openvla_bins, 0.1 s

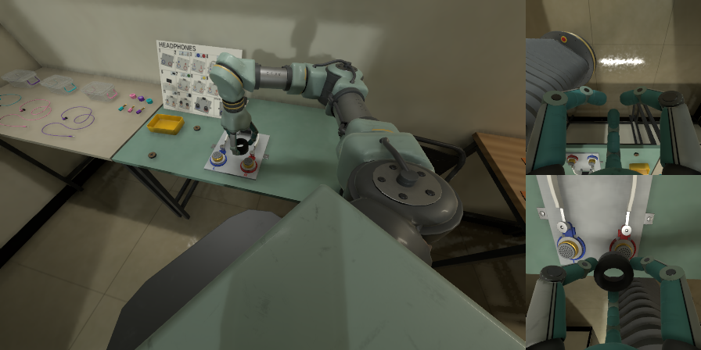R -81 -109 623, 0 57 82, 75 54 -38, 54, tips 0 -34 147, 30 17 146, -31 17 146. L -469 295 259, 0 57 82, -96 23 -16, 22, tips 0 19 133, 17 -10 132, -17 -9 133. Base. Head -41 55. Camera 581, 0 -57 -82

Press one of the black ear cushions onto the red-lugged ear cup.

128 128 128 128 128 128 89 128 128 128 128 128 128 128 128 128 128 128 128 128 128 128 40 128 128 128 128 128 128 128 128 128 130 136 122 128 128
